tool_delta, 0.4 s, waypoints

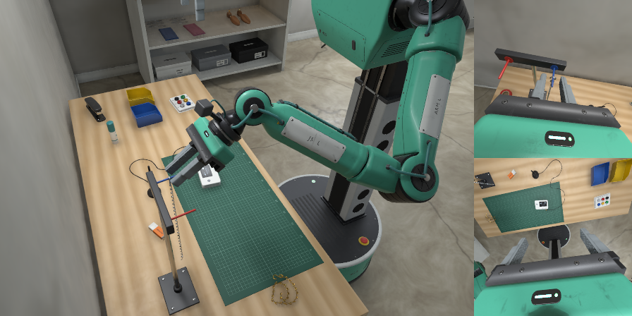R -112 328 930, 0 100 0, -42 0 91, 110. L -120 508 501, -74 58 -34, -42 0 91, 28. Camera 873, 1 68 74, 100 -1 0

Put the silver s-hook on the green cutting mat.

R499500500500500500500 L500501516500500500500
